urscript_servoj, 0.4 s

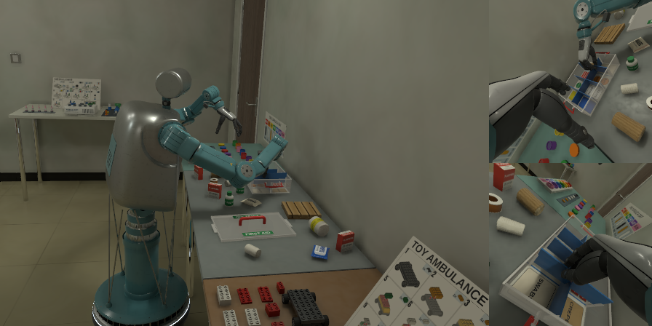R joints 70 16 -39 74 73 -86 -40, 590 -66 854, -5 4 -100, 20 98 3, 0, tips 16 41 124, 22 53 125, 4 54 125. L joints 85 46 -42 125 76 -95 33, 475 159 1018, 0 0 -100, -82 57 0, 96, tips 15 12 123, 21 -106 124, 4 -106 125. Torso joints 200. Base. Camera -259 -1683 1482, 40 87 -30, 92 -40 7
servoj([1.2249, 0.2827, -0.6839, 1.2875, 1.2772, -1.4960, -0.6925]) # right
rq_move(255) # right
set_thumb([0.016, 0.041, 0.124]) # right
set_index([0.022, 0.053, 0.125]) # right
set_middle([0.004, 0.054, 0.125]) # right
servoj([1.4793, 0.8065, -0.7356, 2.1868, 1.3289, -1.6587, 0.5800]) # left
rq_move(0) # left
set_thumb([0.015, 0.012, 0.123]) # left
set_index([0.021, -0.106, 0.124]) # left
set_middle([0.004, -0.106, 0.125]) # left
set_torso([0.200])
set_base([0.000, 0.000, 0.0000])

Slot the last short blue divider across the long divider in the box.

servoj([1.2350, 0.2792, -0.6820, 1.2786, 1.2815, -1.5046, -0.6903]) # right
rq_move(254) # right
set_thumb([0.018, 0.062, 0.115]) # right
set_index([0.020, 0.040, 0.119]) # right
set_middle([0.005, 0.047, 0.121]) # right
